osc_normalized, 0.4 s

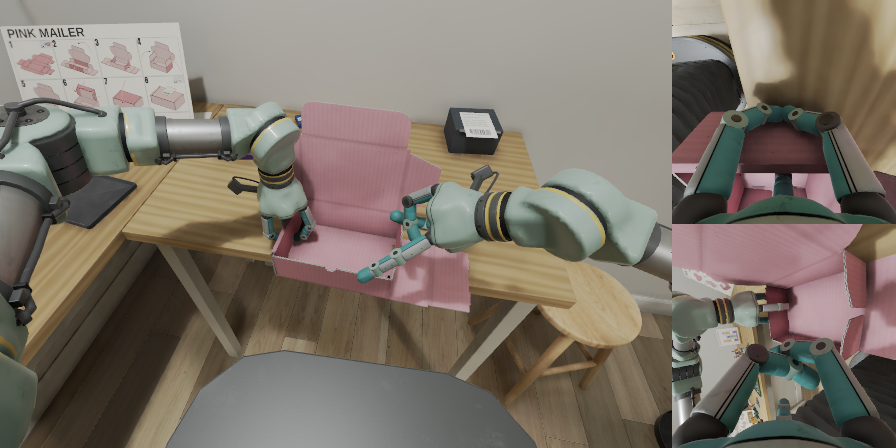R 466 -27 956, 41 71 -57, -57 -29 -77, 88, tips 0 28 102, -12 -7 121, -98 57 127. L 523 169 817, 0 -2 -100, 91 42 -1, 3, tips 0 4 145, 6 -4 142, -15 -10 144. Base. Head 8 48. Camera 104 10 1340, 66 9 -75, 14 -99 0

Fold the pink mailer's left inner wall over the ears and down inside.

[0.043, 0.017, -0.107, -0.283, 0.501, -0.610, -0.25, 0.000, 0.000, 0.000, 0.000, 0.000, 0.000, 0.000, 0.000, 0.000, 0.000, 0.002, 0.000, 0.000, 0.000, 0.000, 1.00, 0.000, -0.001, 0.006, 0.000, 0.000, 0.000, 0.001, -0.003, 0.001, 0.000, 0.000, 0.000, 0.000, 0.000]
